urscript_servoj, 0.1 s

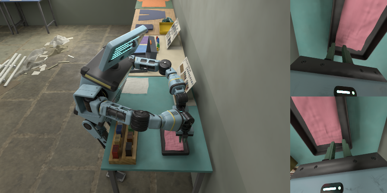R joints 115 17 -114 60 104 -73 -65, 616 -157 884, -2 -2 -100, 96 27 -3, 22. L joints 111 10 -105 70 93 -76 -13, 563 37 882, 1 0 -100, -96 -28 -1, 22. Torso joints 442. Base. Camera 634 -1020 1975, -23 73 -64, 96 29 -2
servoj([2.0129, 0.2950, -1.9855, 1.0550, 1.8191, -1.2780, -1.1376]) # right
rq_move(203) # right
servoj([1.9451, 0.1678, -1.8255, 1.2208, 1.6307, -1.3211, -0.2326]) # left
rq_move(204) # left
set_torso([0.442])
set_base([0.000, 0.000, 0.0000])

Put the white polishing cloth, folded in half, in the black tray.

servoj([2.0257, 0.3005, -1.9788, 1.0657, 1.8206, -1.2911, -1.1333]) # right
servoj([1.9570, 0.1724, -1.8174, 1.2306, 1.6360, -1.3338, -0.2291]) # left
set_base([0.000, 0.000, 0.0002])
